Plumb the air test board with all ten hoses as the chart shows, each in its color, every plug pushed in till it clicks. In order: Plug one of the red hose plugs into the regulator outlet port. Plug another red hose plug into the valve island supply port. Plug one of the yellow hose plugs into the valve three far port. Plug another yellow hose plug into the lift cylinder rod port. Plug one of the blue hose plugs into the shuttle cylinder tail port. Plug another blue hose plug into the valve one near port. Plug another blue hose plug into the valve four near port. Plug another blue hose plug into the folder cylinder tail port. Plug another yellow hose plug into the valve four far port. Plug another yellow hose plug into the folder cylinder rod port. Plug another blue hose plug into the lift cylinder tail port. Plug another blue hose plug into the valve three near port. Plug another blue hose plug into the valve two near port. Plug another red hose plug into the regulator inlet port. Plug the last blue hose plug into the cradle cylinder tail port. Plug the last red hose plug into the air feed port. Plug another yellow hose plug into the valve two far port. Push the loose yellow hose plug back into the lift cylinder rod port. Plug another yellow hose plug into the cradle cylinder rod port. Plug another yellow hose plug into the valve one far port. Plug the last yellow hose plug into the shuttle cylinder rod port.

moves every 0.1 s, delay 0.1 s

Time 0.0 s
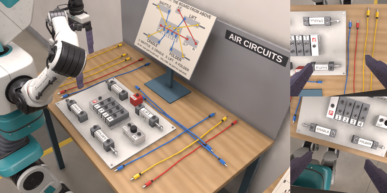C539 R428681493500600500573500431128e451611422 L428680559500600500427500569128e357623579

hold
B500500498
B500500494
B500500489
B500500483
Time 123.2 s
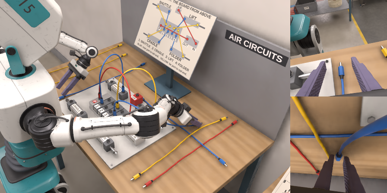C539 R569752501563572530457500590023e505668418 L392742550437563455442500582062e367668582

hold
R500501500
R500501500500500501478
hold
hold
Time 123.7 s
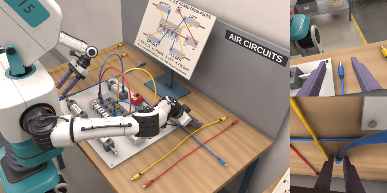C539 R569753501563572530457500590023e505669418 L392742550437563455442500582062e367668582

hold
hold
hold
R498486502500500501500
R496470504501502503500e500480498
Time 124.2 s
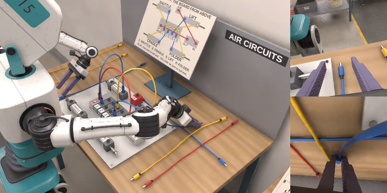C539 R569753501562572529457500590015e505669418 L392742550437563455442500582062e367668582

R494459508501505508500e498473503
R489457512501508513500
R486456511501509516500
R484457507502509516500
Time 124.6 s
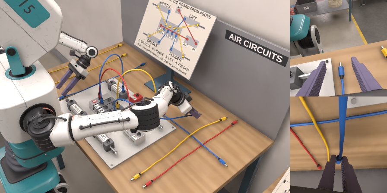C539 R566737504556579527464494593015e505659419 L392742550437563455443500582062e367668582

R482458500502509516500
R480460494502510516500
R478461487502510516500
R476462481502509516500e498481487
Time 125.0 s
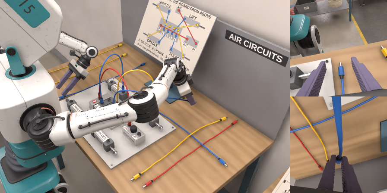C539 R558718505539589523481484597015e503652420 L392742550437563455442500582062e367668582

R474464476502509516500e498481482
R472467473502510516500
R469471471501510516500
R467474469501509516500
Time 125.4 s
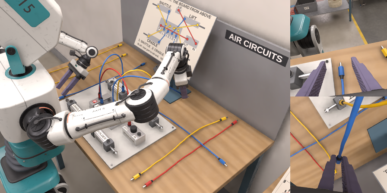C539 R546702495520595522499477597015e502644412 L392742550437563455442500582062e367668582

R463478468501509516500e497494470
R460482469501510517500e495496467
R457487470501510517500e495500466
R455492472502510517500e496505466
